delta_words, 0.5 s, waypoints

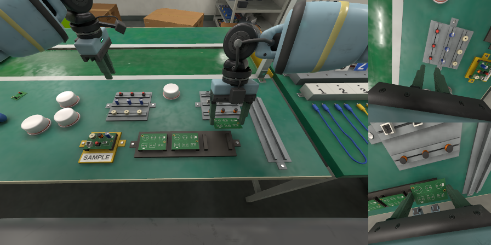R 131 338 251, 1 94 -35, 100 0 2, 81. L -259 285 418, 0 100 0, 1 0 -100, 23. Base. Head 0 54. Camera 400, 0 81 58, 100 0 0

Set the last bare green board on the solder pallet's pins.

R left 24 down 4 near 42 tipaway 18 tipleft 1 close 5 L right 1 down 1 near 1 tipaway 0 B500500500 E501499
